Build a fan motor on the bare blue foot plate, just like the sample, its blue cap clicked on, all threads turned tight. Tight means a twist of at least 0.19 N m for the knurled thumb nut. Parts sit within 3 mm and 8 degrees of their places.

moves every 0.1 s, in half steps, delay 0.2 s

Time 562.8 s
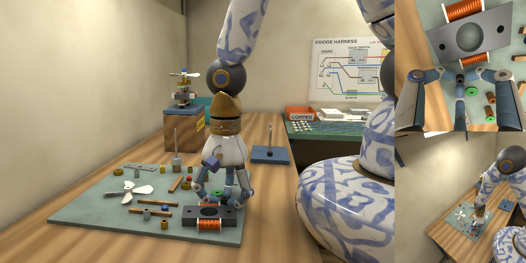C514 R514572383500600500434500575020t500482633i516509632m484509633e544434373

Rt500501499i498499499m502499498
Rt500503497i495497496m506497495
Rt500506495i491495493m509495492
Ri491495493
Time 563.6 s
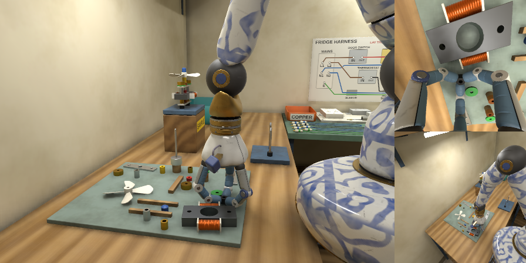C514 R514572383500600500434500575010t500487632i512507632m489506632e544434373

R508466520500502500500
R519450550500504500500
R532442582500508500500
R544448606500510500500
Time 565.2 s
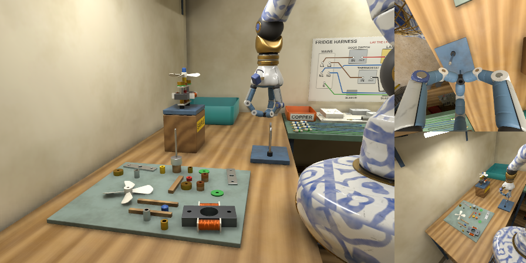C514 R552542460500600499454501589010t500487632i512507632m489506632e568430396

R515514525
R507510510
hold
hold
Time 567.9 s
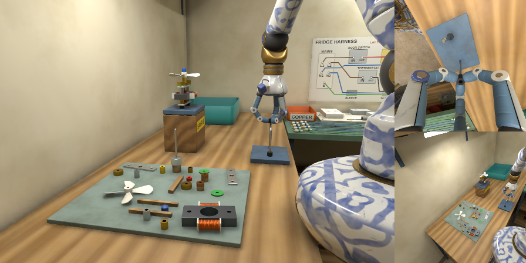C514 R557549469500600500455500589010t500487632i512507632m489506632e567435406

R499512499
R500512500
R500496500
hold
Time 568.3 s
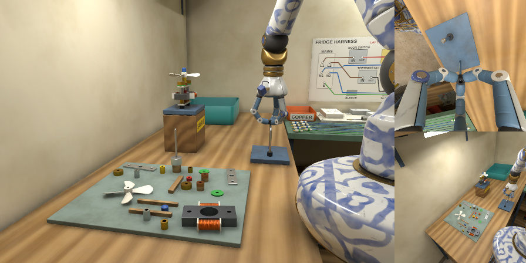C514 R557550469500600500455500589010t500487631i512507632m489507632e566436406

hold
hold
hold
hold
hold
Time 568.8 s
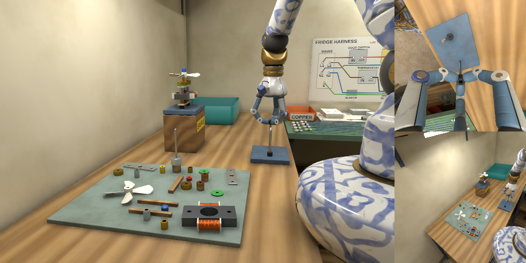C514 R557550469500600500455500589010t500487631i512507632m489507632e567435406

hold
R500502500
R500506500
R500508500
R500508500
hold
R500500500
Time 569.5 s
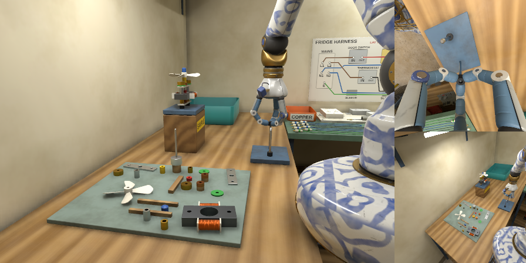C514 R557552469500600500455500589010t500487631i512507632m489507632e566436407

hold
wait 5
R500498500
R501500501
R501504501
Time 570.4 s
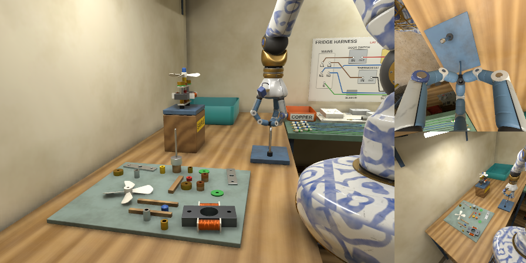C514 R557552469500600500455500589010t500487631i512507632m489507632e566436407

R500506500
hold
hold
Rt500505498i490495493
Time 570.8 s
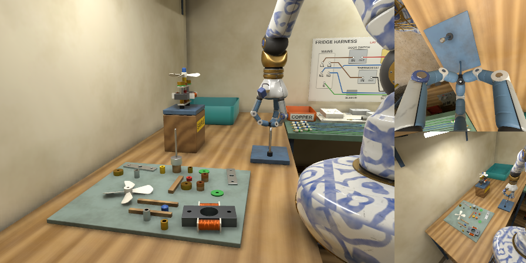C514 R558552469500600500455500589010t500487631i512507632m489507632e566436407

hold
R500506500
R500518500
R500532500
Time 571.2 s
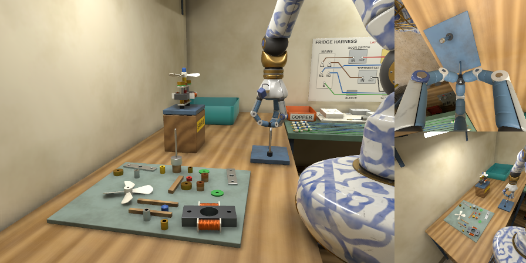C514 R558552469500600500455500589010t500487632i512507632m489507632e566436407

R500544500
R500550500
R501552501
R500546500
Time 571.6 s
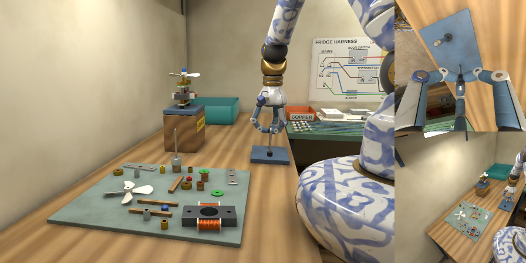C514 R558559469500600500455500589010t500487632i512507632m489507632e565439411

R500532500
R500518500
R500508500
hold
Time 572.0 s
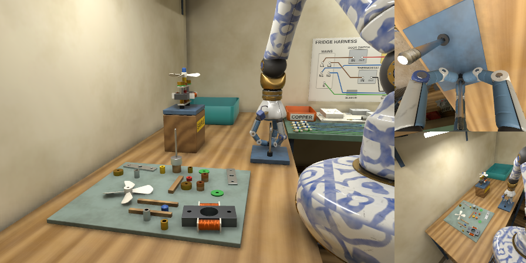C514 R558569469500600500455500589010t500487632i512507632m489507632e563444416

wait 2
R500500500t500503498i494497496m505498497
R500502500t500501500i499500500m501500500
R500500500t500499500i501500500m499500500
Rt500498500i501501500m499501500
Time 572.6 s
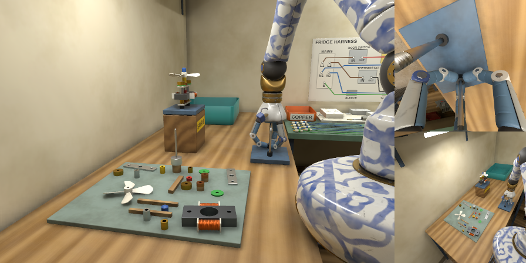C514 R558570469500600500455500589010t500487632i512507632m489507632e563444417

R500496500t500497499i502501499m498501499
R500494500i502501499m498501499
R500484500t500492500i507504500m493504500
R500468500t500488502i510506501m489506501
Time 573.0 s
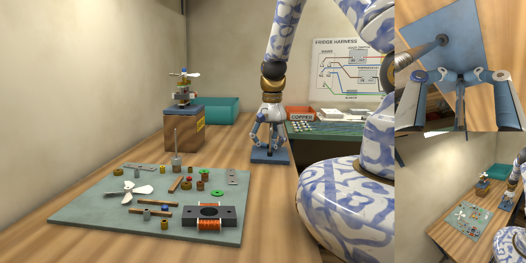C514 R558570469500600500455500589015t500485632i514508632m487508632e563444417

R500436500t500490501
R501408499
R499388496
R491384487499496499500
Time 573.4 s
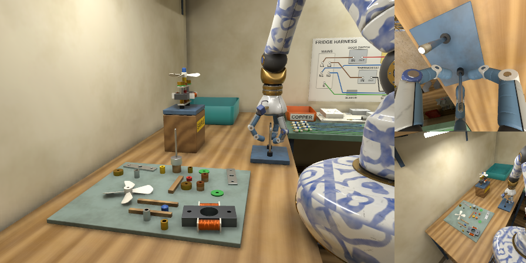C514 R558562469500600501455499589035t500474633i522513632m478513633e565440412

R466418455499476499500
R444460421499454499500
R430498404497442500500
R427524401497440500500
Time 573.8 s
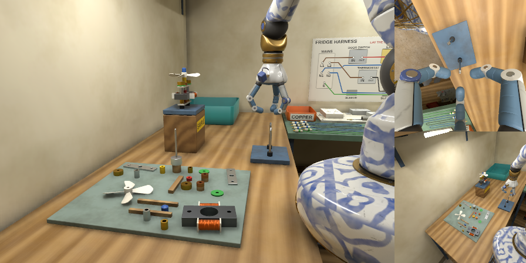C514 R554540464500600501448499586040t500472633i524514632m476514633e569431398

R427538404499440499500
R430540404500440500500
R430544404499440501500
R432548405497442500500
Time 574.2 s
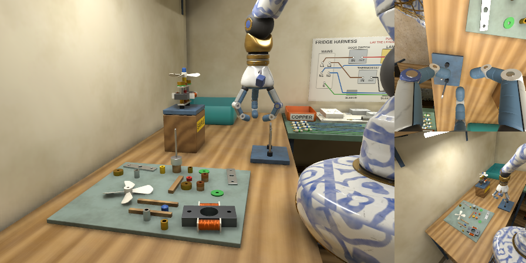C514 R539543443501600501416500555040t500472633i524514633m476514633e569427389

R441556418497452500500
R452566433499464501500
R468566456499480501500
R482560478
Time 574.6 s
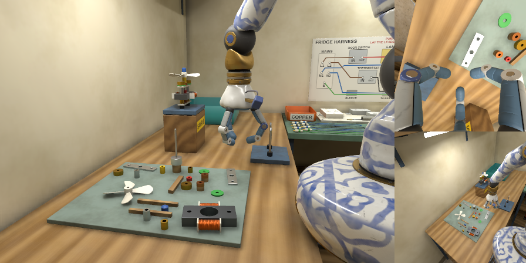C514 R525554424501600500401501516040t500472633i524514633m476514633e562429387

R492544491500500503500
R497526497
R501510499
hold
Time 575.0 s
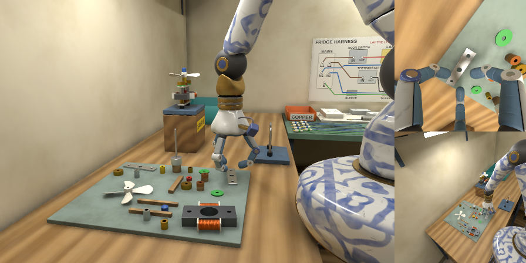C514 R520567417501600500400501507040t500472633i524514633m476514633e553434391

R500500500
hold
hold
hold
R500502500
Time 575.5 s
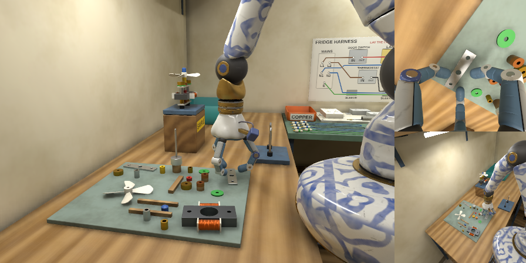C514 R520568417500600500400500507040t500472633i524514633m476514633e552434392

R499506499
R497510497
R497510497500498500500
R499510499
R500510500
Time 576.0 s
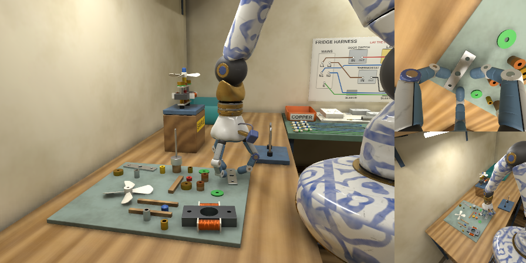C514 R520570416500600500400500507040t500472633i524514633m476514633e551435393

R499512501
R499512501
R500500500
hold
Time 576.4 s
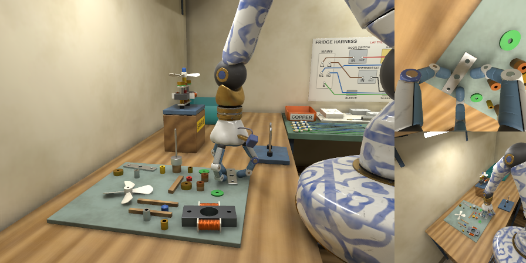C514 R519572416500600500400500506040t500472633i524514632m476514633e549437394

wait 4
Rt500501500
Rt500506500i495497500m505497500
Ri490494500m510495500
Rm509495500
R500502500t500498500i496497500m504497500
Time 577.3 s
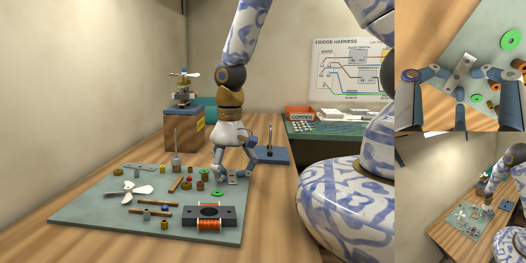C514 R519572416500600500400500506039t500473632i524514632m476514633e549437394

Rt500499499i500499499m500499499
Rt500502498i499498498m502498498
Ri497498497m503498497
R500500500t500504499i496497498m504497498
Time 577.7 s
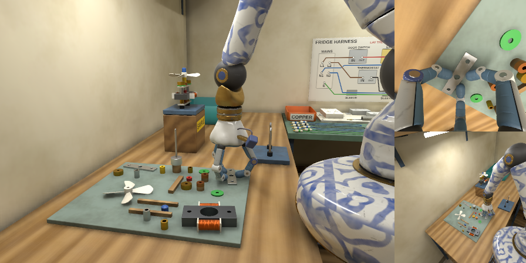C514 R519572416500600500400500506026t500475632i516510632m484510633e549437394

Rt500504499
Rt500505499m503496499
R500502500i497496498
Rm502496498
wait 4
R504484504i499496499
R511466512
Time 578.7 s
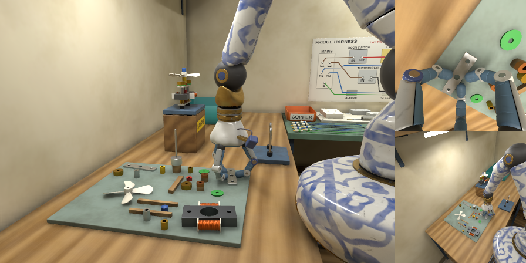C514 R519572416500600500400500506023t500476632i514510631m486510631e549437394

R527446532500504497500i498497498m502497498
R543434555500508494500
R554436573500508494500
R562446582499510493500
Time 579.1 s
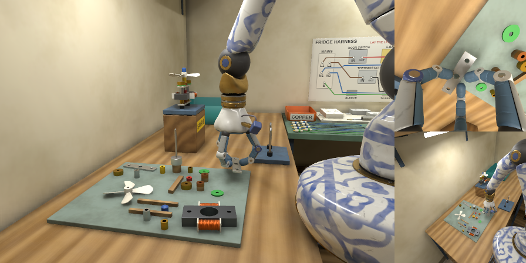C514 R523563421501600500400501508022t500476633i513509631m487509631e555433392

R566450586499510493500
R567450588499510493500
R567452585499510493500
R563458583499510493500
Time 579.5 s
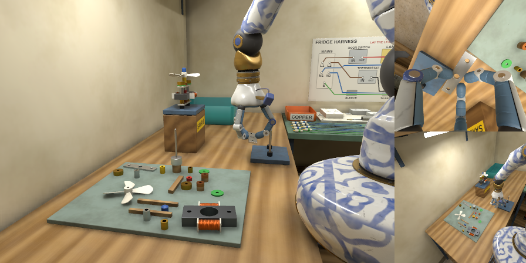C514 R537551439505600499401505515021t500476633i513509630m487509630e565430393

R555470574500508494500
R547486560500506494500
R532500541
R516510523501502499500
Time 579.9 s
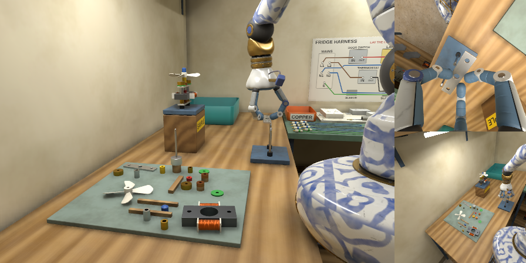C514 R549544455508600497403509521021t500476633i513509630m487509630e569430397

R507508510
hold
hold
hold
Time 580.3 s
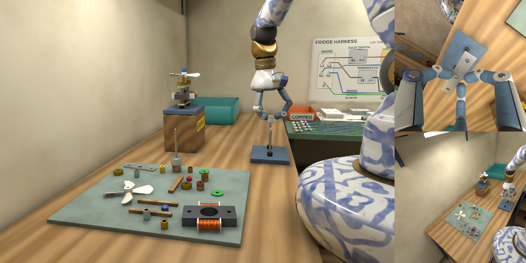C514 R554545461510599497403510523021t500476633i513509630m487509630e569432401

hold
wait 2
R500502500499500496500
R499506499496500490500
R497510500498500489500
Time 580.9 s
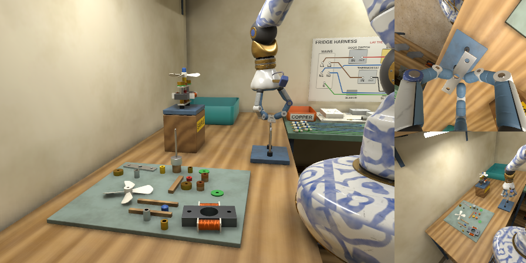C514 R554545461510599497403511523021t500476633i513509630m487509630e569432401

R499512501
R500510500
R500512500
R500512500
